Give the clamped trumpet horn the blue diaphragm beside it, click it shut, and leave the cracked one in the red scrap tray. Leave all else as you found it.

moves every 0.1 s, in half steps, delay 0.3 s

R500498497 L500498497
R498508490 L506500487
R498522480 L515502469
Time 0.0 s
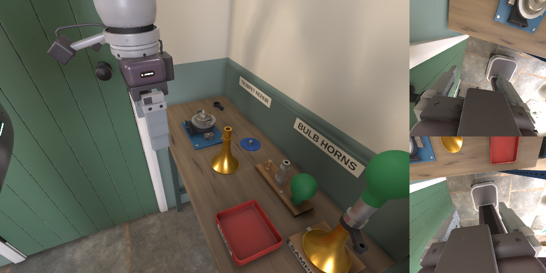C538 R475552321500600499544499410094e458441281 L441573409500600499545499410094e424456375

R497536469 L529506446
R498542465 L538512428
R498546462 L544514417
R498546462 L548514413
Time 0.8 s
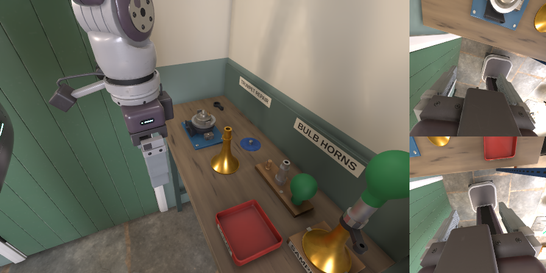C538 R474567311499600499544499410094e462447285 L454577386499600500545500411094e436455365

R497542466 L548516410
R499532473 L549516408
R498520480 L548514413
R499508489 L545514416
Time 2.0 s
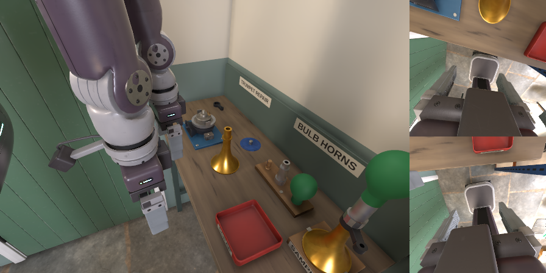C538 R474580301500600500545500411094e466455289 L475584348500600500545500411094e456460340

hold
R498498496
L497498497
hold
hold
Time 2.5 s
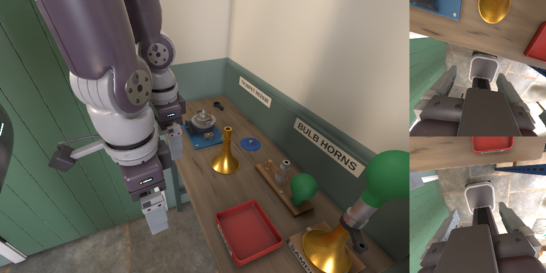C538 R474580301500600500545500411094e466454289 L475584348500600500545500411094e456460341

hold
B502503499
B508510497
L500498500 B517520495
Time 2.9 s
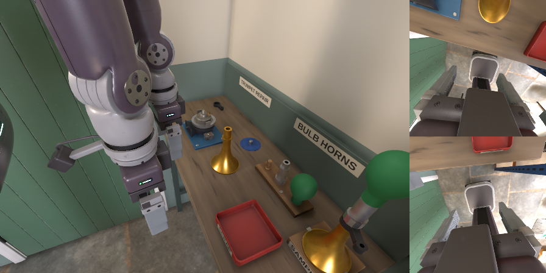C538 R473579301500600500545500411094e466454289 L475584347500600500545500411094e456460340

R501500506500500500500 B526530492
B532538490
R501500508 B537545489
B540549488
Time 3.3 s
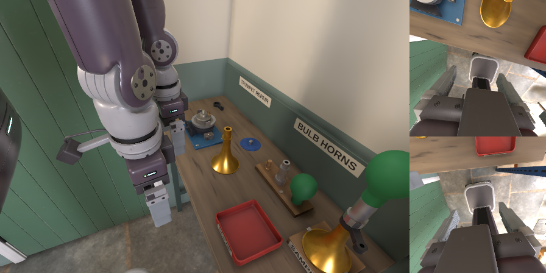C538 R476579308500600500544500410094e469454297 L478584355500600500543500410094e459460349

B542550487
B542549487
B538545488
B534540489
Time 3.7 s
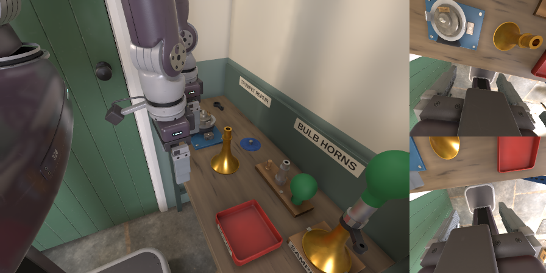C538 R484579332500600500540500409094e476454320 L488584379500600500540500408094e468460372

B528533491
B520524493
B512515496
hold
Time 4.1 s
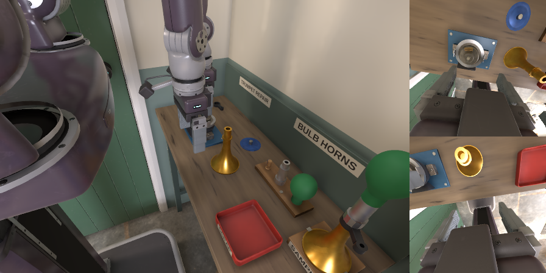C538 R491580352500600500537500407094e483454339 L497585398500600499537500407094e477460392

hold
hold
hold
hold
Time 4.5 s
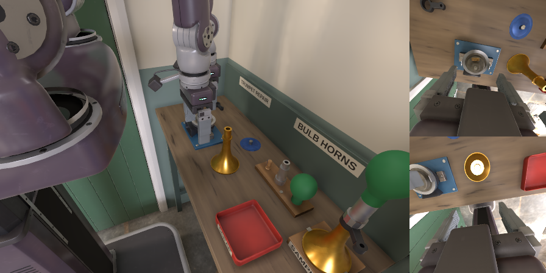C538 R493579356500600500537500407094e485454344 L499584402500600500537500407094e478460396

L499514504
L496528505
L495540506
L494544508
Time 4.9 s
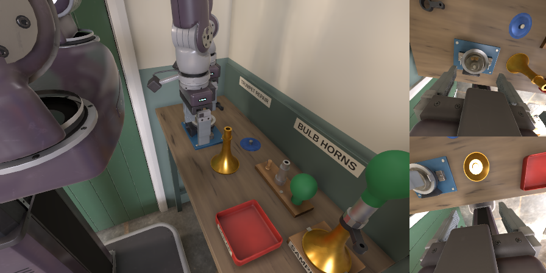C538 R493579356500600500537500407094e485454344 L499585402500600500537500407094e479461397

L493540505
L495528503
L497514503
hold
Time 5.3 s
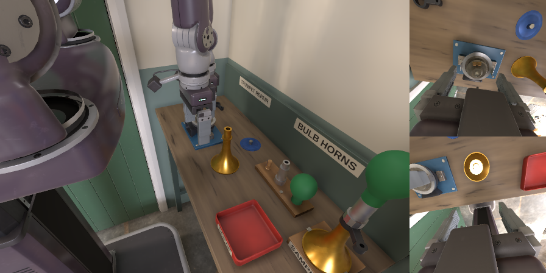C538 R493579356500600500537500407094e485454344 L498594403500600500537500407094e483468399

hold
hold
L498498496
L498502493500502500500
L498516493
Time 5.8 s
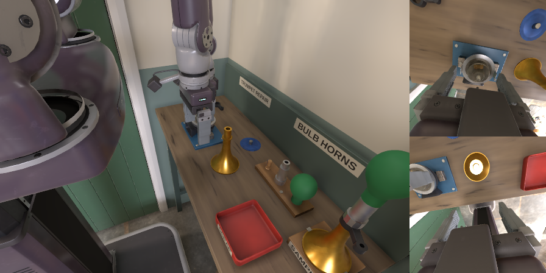C538 R493579356500600500537500407094e485454344 L498596404500600500537500407094e483470400

L498528496
L498532499
L498526499
L498516499
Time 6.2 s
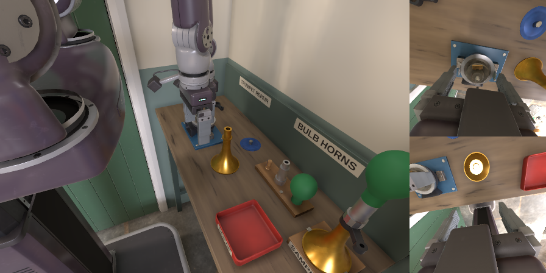C538 R493579356500600500537500407094e485454344 L497600403500600500536500407094e485473399

L498506499
hold
hold
L498498499500500500482
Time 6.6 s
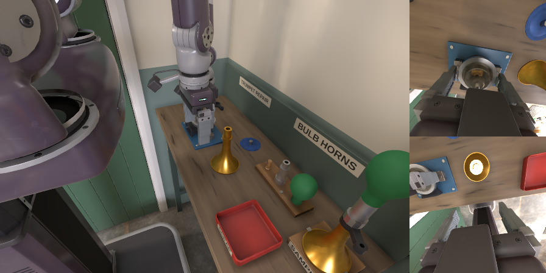C538 R493579356500600500537500407094e485454344 L498604403500600500536500407094e486477400

hold
hold
hold
hold
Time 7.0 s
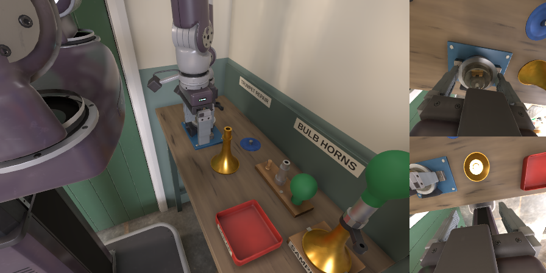C538 R493579356500600500537500407094e485454344 L497604403500600500536500407088e486477400

hold
L498492499
L498486499
L498480499
L498468499
L497460497
L494448501
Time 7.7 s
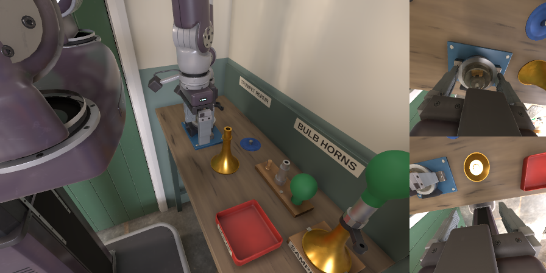C538 R493579356500600500537500407094e485454344 L498602403500600500536500407087e485475400

L486442511
R499500502 L470444524
R500504518 L445462543
R501508540500500500494 L425482560
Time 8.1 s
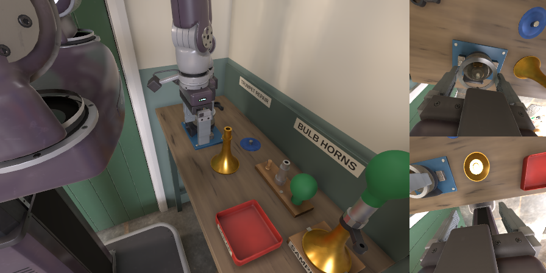C538 R493579356500600500537500407094e485454344 L496592404500600500536500407087e481466400

R504514565 L416494568
R505518582500500500497 L413498571503500500500
R508520592 L415498570
R508522594501500498496 L418498562
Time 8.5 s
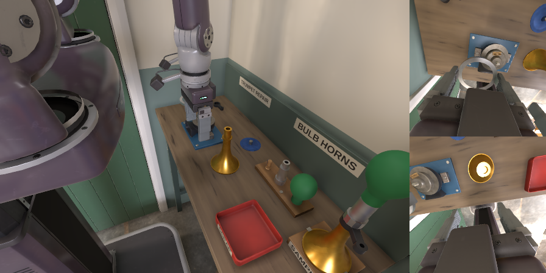C538 R494581364500600500537500407088e484458348 L483587415500600499536499407087e472460410

R508522594 L437496549
R507522593503500500496 L457496534
R508520589 L478496518
R508518582502500501500 Le468506476
